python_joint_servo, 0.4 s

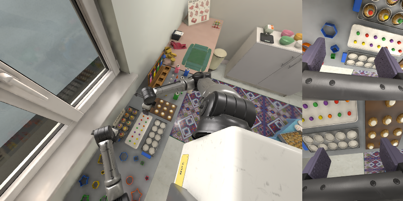R joints -2 56 -24 124 47 -90 41, 319 -340 236, 0 0 -100, 0 -100 0, 94. L joints 27 -5 -47 81 17 -103 49, 445 -60 199, 0 0 -100, 0 -100 0, 94. Torso joints 573. Head -67 62. Camera 185 -59 923, 18 -43 -88, -92 -39 0
right.servo_j([-0.040, 0.976, -0.427, 2.172, 0.826, -1.576, 0.720])
right.gripper.move(0.094)
left.servo_j([0.468, -0.084, -0.828, 1.419, 0.293, -1.795, 0.859])
left.gripper.move(0.094)
torso.move(0.573)
head.move(-1.175, 1.080)

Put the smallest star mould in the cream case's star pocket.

right.servo_j([-0.009, 1.019, -0.380, 2.256, 0.910, -1.651, 0.763])
left.servo_j([0.469, -0.084, -0.827, 1.424, 0.294, -1.801, 0.860])
torso.move(0.531)
